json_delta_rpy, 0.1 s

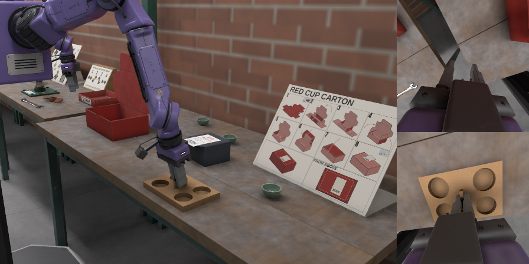R 288 -633 39, 24 0 -97, -1 -100 0, 7. L 386 305 143, 14 -1 -99, -60 -80 -8, 40. Base. Camera -324 -1426 509, 62 72 -31, 76 -65 2

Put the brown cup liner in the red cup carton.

{"right": {"position": {"x": 0.0, "y": 0.0, "z": 1.5}, "grip": 0.00}}
